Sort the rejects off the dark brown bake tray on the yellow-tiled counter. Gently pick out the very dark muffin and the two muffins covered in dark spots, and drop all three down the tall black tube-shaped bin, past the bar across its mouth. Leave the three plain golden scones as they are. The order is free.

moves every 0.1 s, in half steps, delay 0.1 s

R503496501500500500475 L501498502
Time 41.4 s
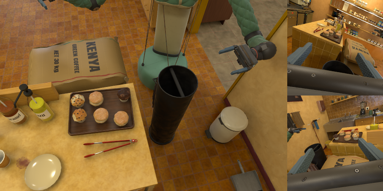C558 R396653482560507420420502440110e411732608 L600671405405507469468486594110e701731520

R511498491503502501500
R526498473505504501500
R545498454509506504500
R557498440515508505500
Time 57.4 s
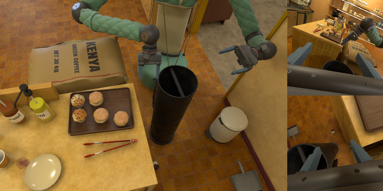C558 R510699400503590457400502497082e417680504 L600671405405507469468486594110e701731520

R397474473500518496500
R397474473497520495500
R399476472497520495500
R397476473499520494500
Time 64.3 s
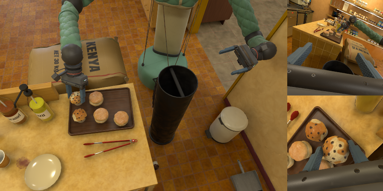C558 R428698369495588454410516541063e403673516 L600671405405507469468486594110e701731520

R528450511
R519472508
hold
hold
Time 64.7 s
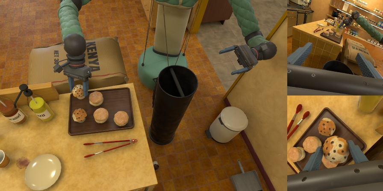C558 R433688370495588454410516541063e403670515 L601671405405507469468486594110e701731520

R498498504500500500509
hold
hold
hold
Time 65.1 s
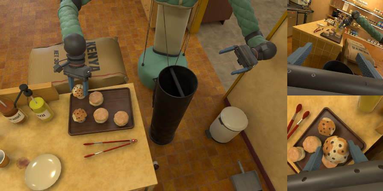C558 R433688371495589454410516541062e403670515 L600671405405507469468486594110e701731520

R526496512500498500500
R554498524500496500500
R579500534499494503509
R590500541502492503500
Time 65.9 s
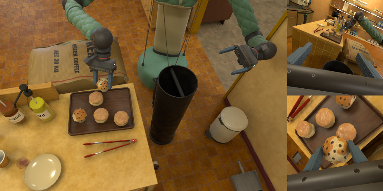C558 R461689382495589454406512533062e404673515 L601671405405507469468486594110e701731520

R602512546503488505500
R608512547503486505500
R602514546503486505500
R603514548502486503509
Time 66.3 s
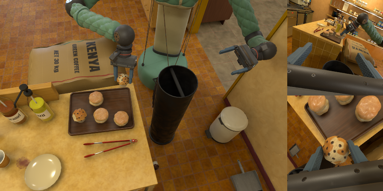C558 R483693392496589456403507524062e408676511 L601671405405507469468486594110e701731520

R606516548502486503500
R603518548503486505500
R605518547503486505500
R603518548503488505500
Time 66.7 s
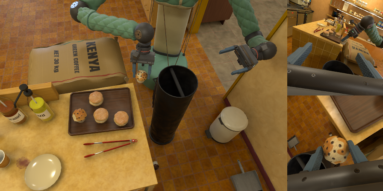C558 R505697401497590457401503515061e415680506 L601671405405507469468486594110e701731520

R602518546502490503500
R601522544502492503500
R597534545501494502500
R586546539
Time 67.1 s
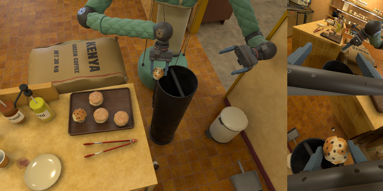C558 R527702410497591458400500508061e425683500 L601671405405507469468486594110e701731520

R568558531
R548566525
R526568517
R514560508
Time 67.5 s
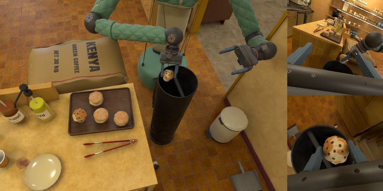C558 R541715416497591458400500507061e433691497 L601671405405507469468486594110e701731520

R505550504500498500500
R502538503
R499520503500500500509
hold
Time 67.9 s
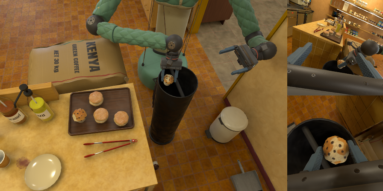C558 R542726417497591458400500506061e435697500 L601671405405507469468486594110e701731520

hold
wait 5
R497498502
hold
hold
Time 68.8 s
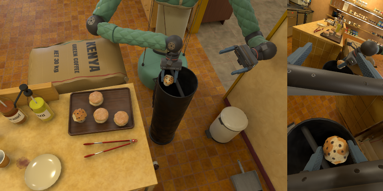C558 R542726417497591458400500507061e435697500 L601671405405507469468486594110e701731520

hold
R499496503500500500525
hold
hold
hold
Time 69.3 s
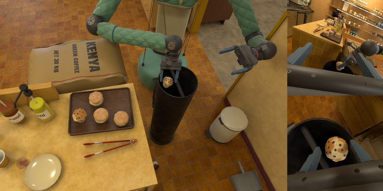C558 R542726417497591458400500507083e435697500 L601671405405507469468486594110e701731520

hold
hold
hold
hold
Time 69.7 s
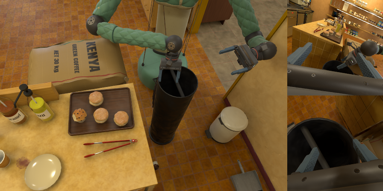C558 R542726417497591458400500507086e435697500 L600671405405507469468486594110e701731520

R498470501
R495440499e499470482
R481416492
R466410486499504498500
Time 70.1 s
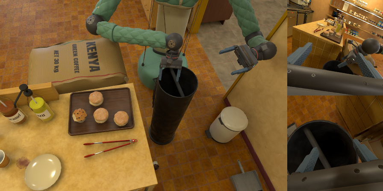C558 R541720416497591458400500507086e434694499 L600671405405507469468486594110e701731520

R444416473499508498500
R424428459497510499500
R410450451497512499500
R404464448497516499500
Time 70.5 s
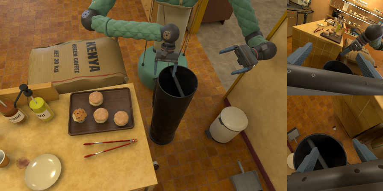C558 R531704410496590457401501511086e429685497 L601671405405507469468486594110e701731520

R398472447499518498500
R403476447496518498500
R400476446496518498500
R401476448496520498500
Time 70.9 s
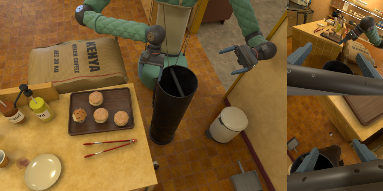C558 R510698399492590457403502523086e421680501 L600671405405507469468486594110e701731520

R398476447496520498500
R401476448496520500500
R398476447496520500500
R401476448496520498500
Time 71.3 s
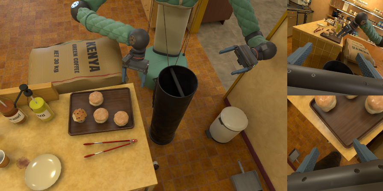C558 R489694387487589456407504537086e416676503 L600671405405507469468486594110e701731520

R398476447496520498500
R400478446496518498500
R398482447496518500500
R401484448496516500500
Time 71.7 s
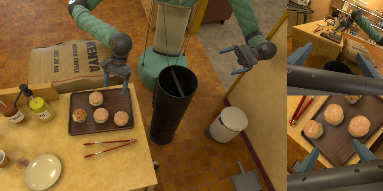C558 R469689375482588457413507549086e414672504 L600671405405507469468486594110e701731520

R405488450497514499500
R411492453497512499500
R421500459497508499500
R434506465497506499500
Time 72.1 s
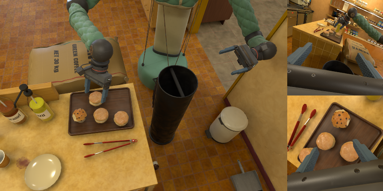C558 R448688364478588457419508558086e414668502 L600671405405507469468486594110e701731520

R449508473
R458508481
R476504491
R490500499
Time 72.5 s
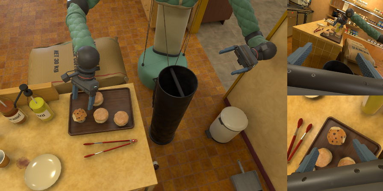C558 R437690357478588457420509560086e415667501 L600671405405507469468486594110e701731520

hold
R499496503
hold
hold
R494514494
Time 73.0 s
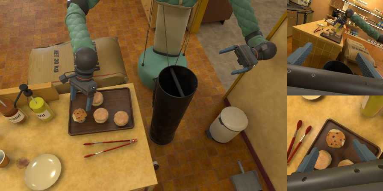C558 R436690357477587457420509560086e415666500 L601671405405507469468486594110e701731520

R490530487
R486544480
R485546479
R486544480
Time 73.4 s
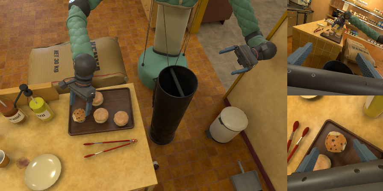C558 R434697353477588457420509560086e417668499 L600671405405507469468486594110e701731520

R488538484500500500487
R488530488
R492522491
R495512496
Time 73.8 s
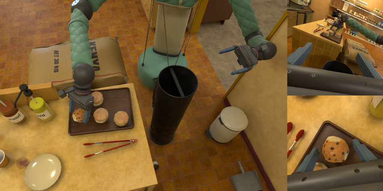C558 R431705349477588458420509560074e420670497 L600671405405507469468486594110e701731520

hold
hold
R499496503500500500490
hold
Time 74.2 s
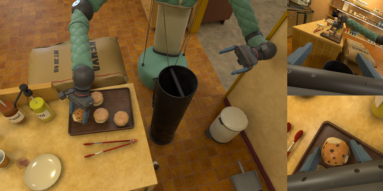C558 R431707349477588457420509560064e421671497 L600671405405507469468486594110e701731520

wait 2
R498496504500500500497
R498496504500500500496
R499496503500500500509
R499496503500500500497
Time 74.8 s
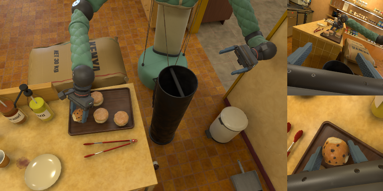C558 R431707349477588458420508560061e421671497 L600671405405507469468486594110e701731520

R499496503498500501496
R499498503497500499509
R499498503
R499498503500500500497
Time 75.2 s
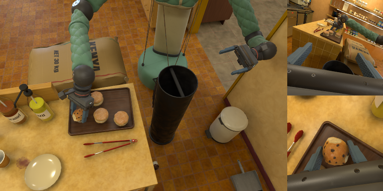C558 R431707349477587457420509560060e421671497 L601671405405507469468486594110e701731520

hold
R499496503
R499496503500500500509
R498496504500500500497
R499496503500500500496
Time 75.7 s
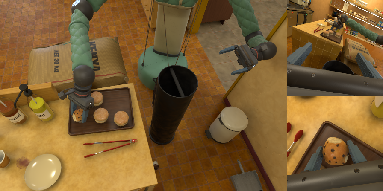C558 R431707349477587457420508560059e421671497 L601671405405507469468486594110e701731520

R499496503499500498509
R499496503499500498497
R498498504500500500496
R499498503500500500509
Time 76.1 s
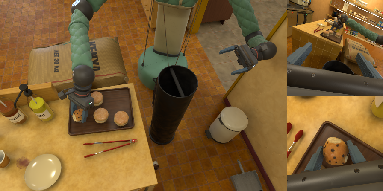C558 R431706349477587457420509560057e421671497 L600671405405507469468486594110e701731520

R499498503500500500497
hold
R499496503500500500509
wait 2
R499482503500500500497
R499464503500500500509
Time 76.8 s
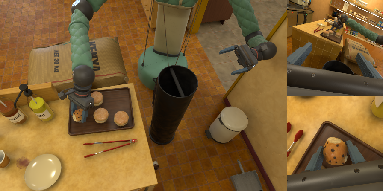C558 R431707349477588457420508560056e421671497 L600671405405507469468486594110e701731520

R504446507
R512442512
R524444516
R530450519
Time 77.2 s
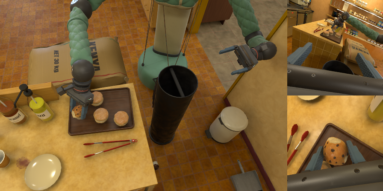C558 R433698349477587457420508560056e420667497 L600671405405507469468486594110e701731520

R532462523
R528470520
R515482514
hold
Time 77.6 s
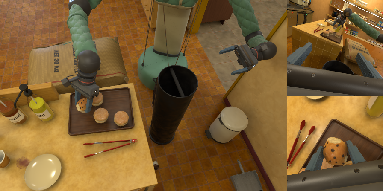C558 R439690353477587457420508560056e418665497 L601671405405507469468486594110e701731520

hold
R499498503
hold
hold
hold
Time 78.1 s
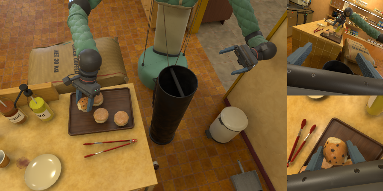C558 R440689354477588457420508560056e418665497 L601671405405507469468486594110e701731520

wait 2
R523496519500498500500
R548498534500494500500
R570500547501492502500
R583500553503490501500
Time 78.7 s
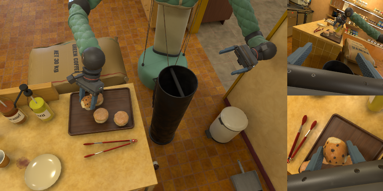C558 R445689357478587457419508558056e417666499 L600671405405507469468486594110e701731520

R592502557503486501500
R597506561503484501500
R595510562504484500500
R596510563504482500500
